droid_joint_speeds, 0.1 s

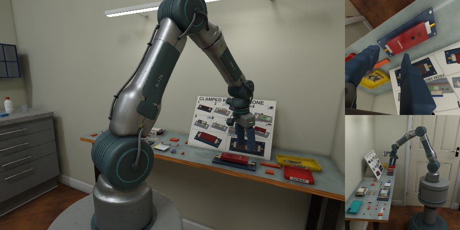R joints 26 22 108 4 36 17, 539 -242 102, 23 -7 -97, 71 70 12, 52. Torso joints 29. Base. Camera -326 -315 405, 88 42 -22, 43 -90 1

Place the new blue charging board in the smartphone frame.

[0.00, 0.00, 0.00, 0.00, 0.00, 0.00, 0.43, 0.000, 0.006, 0.210, 0.00]
